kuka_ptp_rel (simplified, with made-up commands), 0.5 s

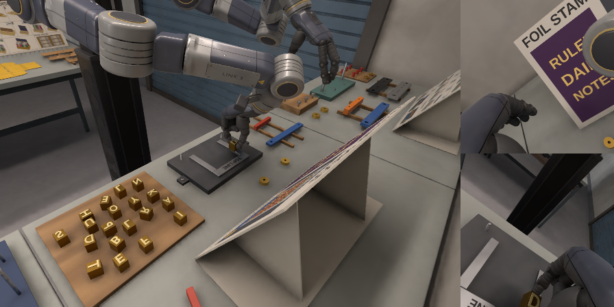R joints -8 81 -96 36 117 -104 -131, 461 27 916, 0 0 -100, -100 5 0, 9, tips 15 30 124, 15 63 125, 7 45 63, -10 42 56, -22 42 51. L joints 40 73 -57 100 48 -98 40, 543 189 1088, 0 0 -100, -100 0 0, 96, tips 15 12 123, 21 -106 124, 4 -106 125, -13 -107 122, -28 -104 102. Torso joints 605. Base. Camera 826 -433 1305, -51 63 -59, 75 66 5

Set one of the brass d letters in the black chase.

R: PTP_REL {A1 -1.14, A2 -0.15, A3 -0.11, A4 -1.06, A5 -0.56, A6 -0.54, A7 -1.58}
R: GRIP(0.0)
L: PTP_REL {A1 0.07, A2 -0.03, A3 0.01, A4 0.02, A5 0.02, A6 0.02, A7 -0.05}
